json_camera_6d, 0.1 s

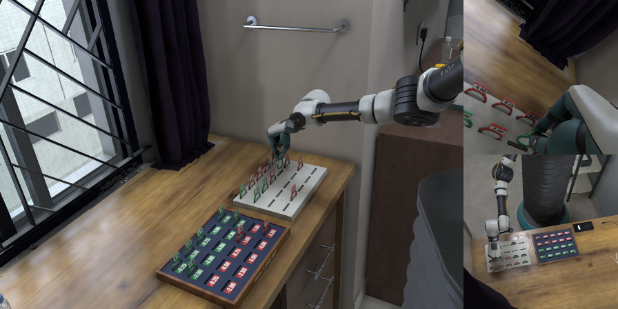R 147 1 1366, 4 85 53, -79 -30 54, 0, tips 15 38 125, 17 52 126, 6 44 68, -10 40 61, -21 40 55. Base. Camera 1531, -9 -86 -50
{"arm": {"position": [0.147, 0.001, 1.366], "rotation": [-0.617, 0.437, -0.654, -0.786, -0.304, 0.538], "gripper": 0.000, "thumb": [0.015, 0.038, 0.125], "index": [0.017, 0.052, 0.126], "middle": [0.006, 0.044, 0.068], "ring": [-0.010, 0.040, 0.061], "little": [-0.021, 0.040, 0.055]}, "base": [0.000, 0.000, 0.000]}

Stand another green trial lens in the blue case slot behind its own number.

{"arm": {"position": [0.134, -0.012, 1.335], "rotation": [-0.617, 0.435, -0.656, -0.786, -0.303, 0.539], "gripper": 0.000, "thumb": [0.016, 0.045, 0.123], "index": [0.017, 0.045, 0.123], "middle": [0.006, 0.044, 0.067], "ring": [-0.010, 0.041, 0.060], "little": [-0.021, 0.040, 0.054]}, "base": [0.000, 0.000, 0.000]}
